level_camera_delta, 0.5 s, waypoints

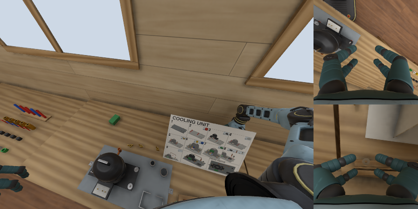R 501 663 347, -2 98 -17, -99 0 14, 35, tips 19 -26 110, 19 26 110, -19 26 110, -19 -26 110. L -468 417 48, 2 100 -1, -96 2 -29, 40, tips 18 28 131, 19 -28 131, -19 -28 131, -19 28 131. Base. Camera 725, 0 72 70, 100 0 0

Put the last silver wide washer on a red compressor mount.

R500554500500499500501t500500500i500500500m500500500r500500500 L500500500500500500501t500500500i500500500m500500500r500500500 B500500500
